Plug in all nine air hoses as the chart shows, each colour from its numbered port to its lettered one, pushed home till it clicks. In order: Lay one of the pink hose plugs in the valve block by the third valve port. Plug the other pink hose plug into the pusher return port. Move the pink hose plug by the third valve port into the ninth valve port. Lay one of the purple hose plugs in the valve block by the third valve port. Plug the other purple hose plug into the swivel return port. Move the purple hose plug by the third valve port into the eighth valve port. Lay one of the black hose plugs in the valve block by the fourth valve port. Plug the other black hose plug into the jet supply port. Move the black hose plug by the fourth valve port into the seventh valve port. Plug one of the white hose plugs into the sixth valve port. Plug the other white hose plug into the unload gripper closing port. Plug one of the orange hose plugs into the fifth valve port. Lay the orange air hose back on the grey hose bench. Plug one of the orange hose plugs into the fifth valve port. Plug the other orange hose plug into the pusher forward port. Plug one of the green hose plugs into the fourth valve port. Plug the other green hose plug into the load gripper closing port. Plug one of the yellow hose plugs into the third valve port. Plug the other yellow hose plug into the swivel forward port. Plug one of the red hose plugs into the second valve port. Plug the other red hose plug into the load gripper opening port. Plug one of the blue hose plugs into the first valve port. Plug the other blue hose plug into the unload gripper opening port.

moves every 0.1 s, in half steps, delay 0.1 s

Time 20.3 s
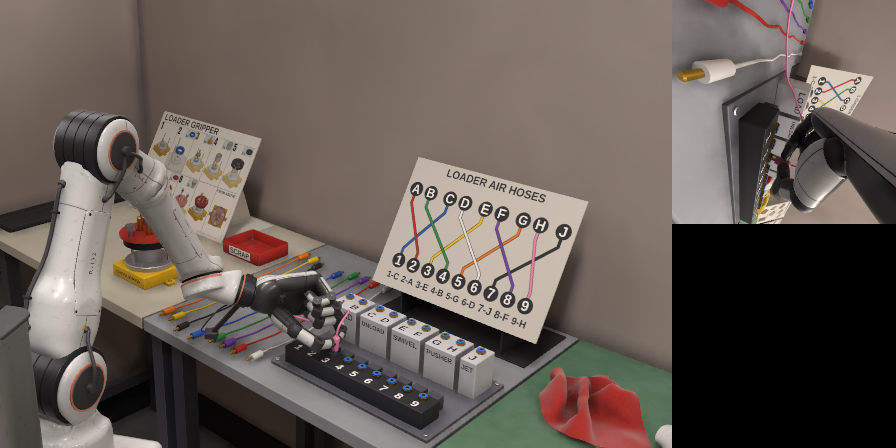C522 R506706609575541448557500582000t524553655i526579657m509564589r486562579l469559572e412594557

R500516496
R500514496500500500500
hold
hold
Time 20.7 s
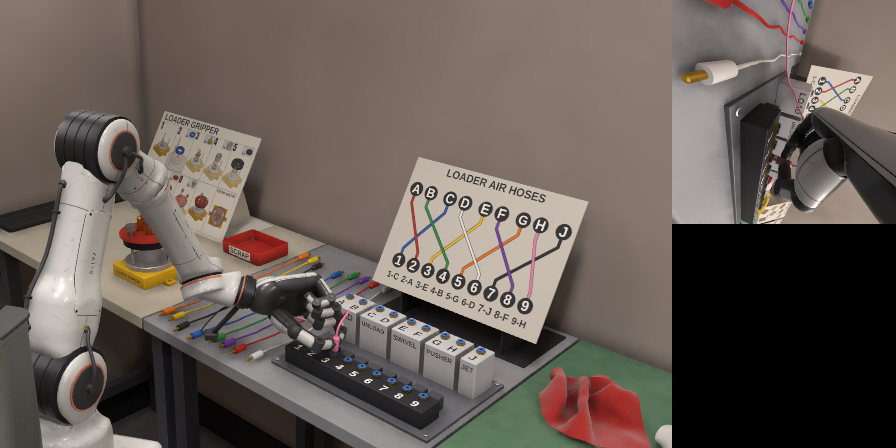C522 R505706609575541448557499582000t522553654i526579657m509564589r486562579l469559572e412594557

R500506498t504518491i504482490
R500500500t501505498i501494498
R500498500t500499500i500501500
R498496502t500499500
R486478508504496498500t500498500i500502500
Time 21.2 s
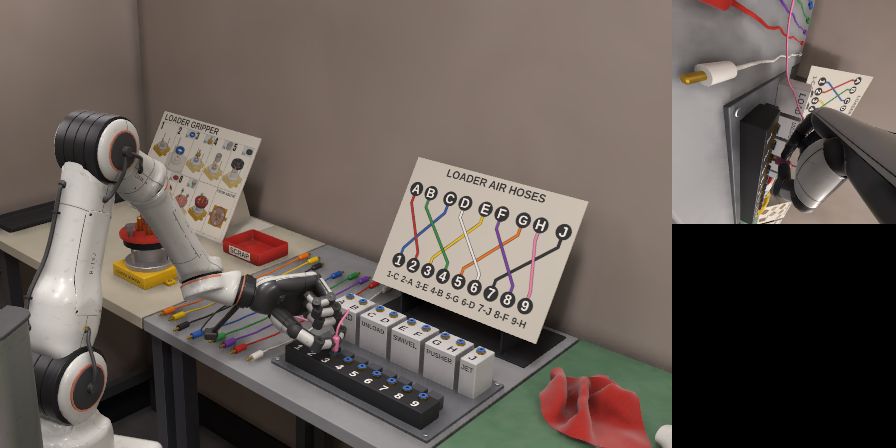C522 R505706609575541448557500582000t522552655i526580657m509564589r486562579l469559572e411594557

R472460520512492498500t500498500i500502500
R460454537524488504500t500493500i499507500m500499503r500499502l500499502
R461462549534484510500t501495500m500499508r500498506l501498505
R465472558540484517500t502497500m500499508r500495507l502496506
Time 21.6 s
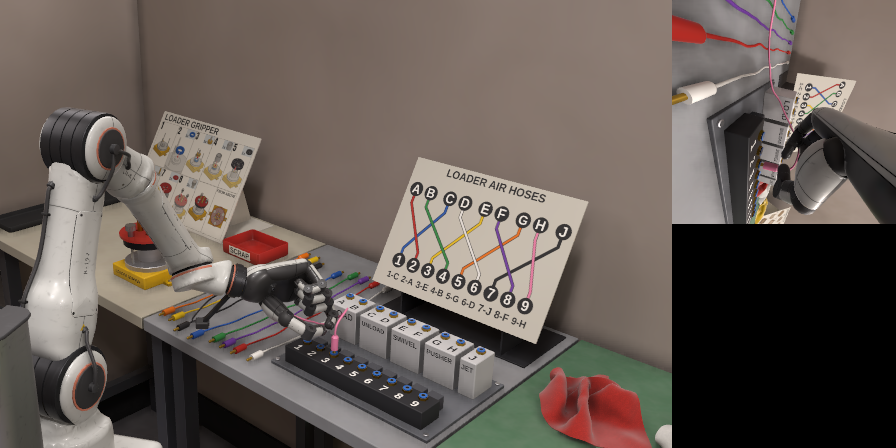C522 R499699616578547459551490586006t522547655i525585657m509563591r486561580l469559573e405591547

R469486564542486523500m500500509r500498508l501498507
R475494562540490525500i500500499m499500508
R477494560540490529500m500498505r500501505l500500505
R479492558540492531500m500500503r500500503l500500502
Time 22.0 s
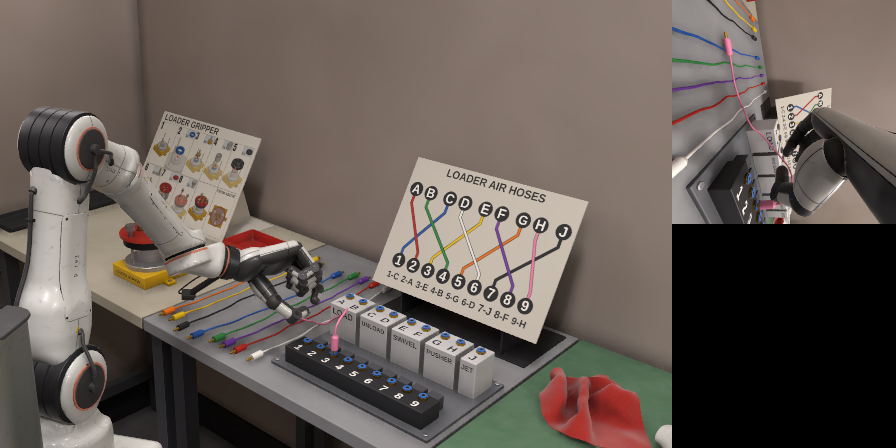C522 R492697632571569484546472584008t524546655i525588657m509562602r486558589l469556581e403589541

R481492554538494534500m500500502r500500503l501500502
R481494556534496536500r500499502l501500502
R483496554532496538500r500499502
R483496556531498540500
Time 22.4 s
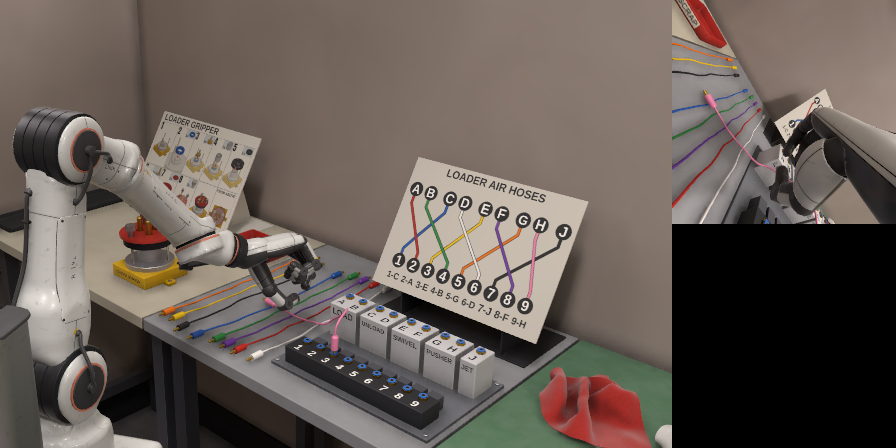C522 R487697646552585507551462577008t524546655i525588656m509561605r486557593l470556584e403589540

R483498556529498542500
R481498560525500542500
R481500562521500544500
R481504564517500544500
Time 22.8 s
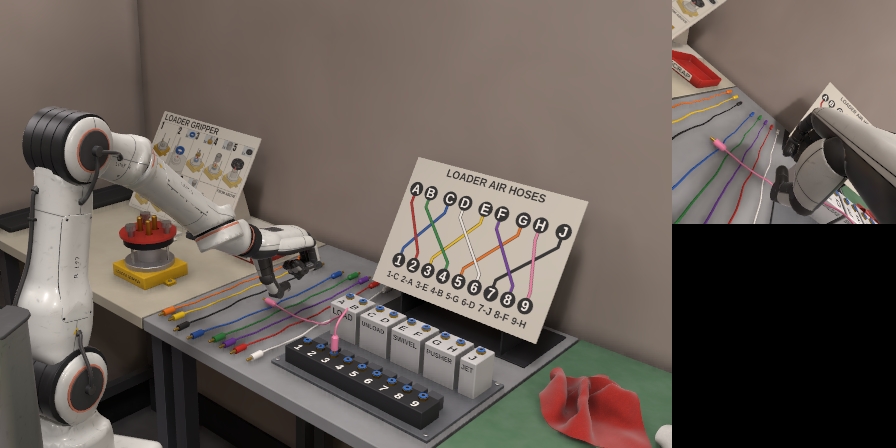C522 R481698659523594525563466570008t524546655i525588656m509561605r486557594l470556585e407590545

R481510568515502544500
R481520562511502540500
R483530556504504538500
R489542544498504534500
